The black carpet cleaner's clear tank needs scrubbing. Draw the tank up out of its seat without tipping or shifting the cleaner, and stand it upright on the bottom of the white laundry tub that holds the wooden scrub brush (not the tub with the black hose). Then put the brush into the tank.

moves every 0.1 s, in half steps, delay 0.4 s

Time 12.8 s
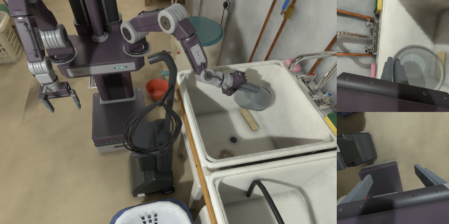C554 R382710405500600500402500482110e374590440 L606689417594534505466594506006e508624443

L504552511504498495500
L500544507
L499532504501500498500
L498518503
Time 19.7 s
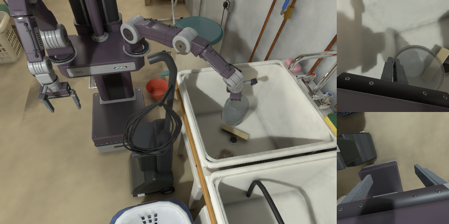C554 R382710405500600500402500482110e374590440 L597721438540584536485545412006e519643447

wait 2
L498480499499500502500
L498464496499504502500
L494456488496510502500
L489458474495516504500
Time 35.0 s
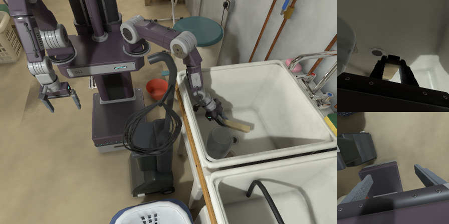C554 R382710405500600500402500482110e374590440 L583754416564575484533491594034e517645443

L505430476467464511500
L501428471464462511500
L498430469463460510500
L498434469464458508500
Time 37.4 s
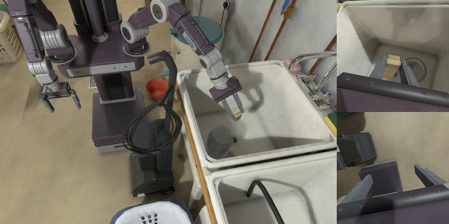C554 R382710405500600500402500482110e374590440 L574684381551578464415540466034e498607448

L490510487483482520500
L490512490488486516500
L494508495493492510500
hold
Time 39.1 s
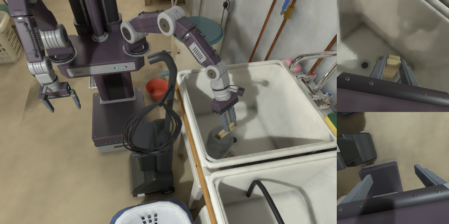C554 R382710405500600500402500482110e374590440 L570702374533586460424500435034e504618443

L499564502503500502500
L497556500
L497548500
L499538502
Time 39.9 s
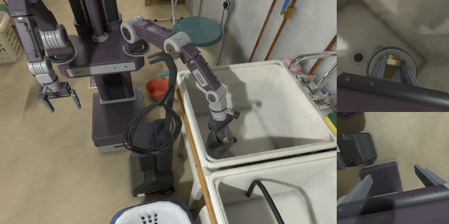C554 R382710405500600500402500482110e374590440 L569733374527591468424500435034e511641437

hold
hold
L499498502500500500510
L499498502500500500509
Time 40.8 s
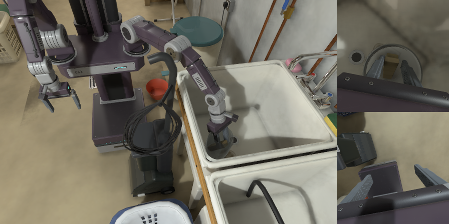C554 R382710405500600500402500482110e374590440 L569737374527591468424500435043e511645436

L498482503
L495468506
L492454507
L492446507
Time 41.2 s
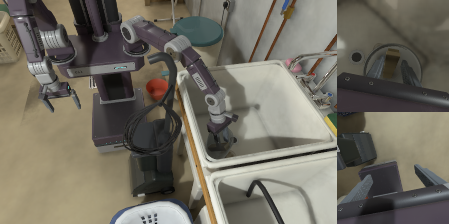C554 R382710405500600500402500482110e374590440 L569737374527591468424500435043e511645436

L491436508
L493426510
L494416508
L494410505
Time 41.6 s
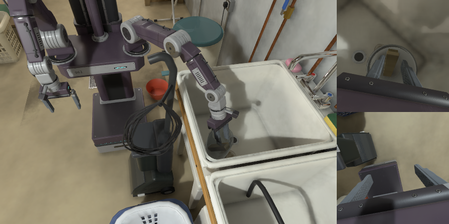C554 R382710405500600500402500482110e374590440 L569730375527590467424500435043e510639437

L495412504
L498420503
L498432503
L498444503
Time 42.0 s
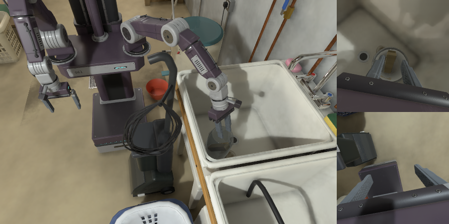C554 R382710405500600500402500482110e374590440 L567714377527590467424500435043e508628440

L497466500
L497486500
hold
L499498502
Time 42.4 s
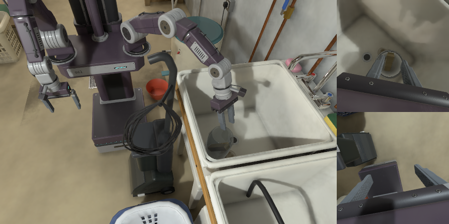C554 R382710405500600500402500482110e374590440 L567697377527591467424500435043e505619443

hold
hold
hold
hold
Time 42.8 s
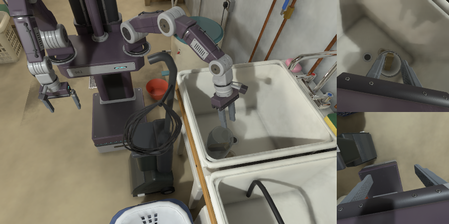C554 R382710405500600500402500482110e374590440 L567696377527591468424500435043e504618443

hold
hold
hold
hold
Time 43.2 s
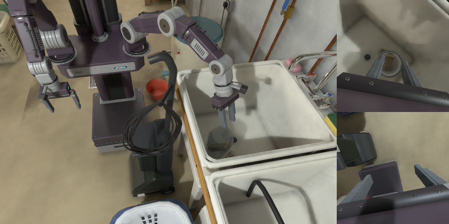C554 R382710405500600500402500482110e374590440 L567696377527591468424500435043e504618443

hold
hold
hold
hold
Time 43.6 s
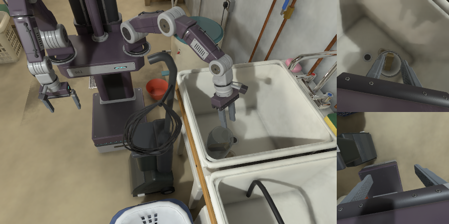C554 R382710405500600500402500482110e374590440 L567696377527591468424500435043e504618443

done
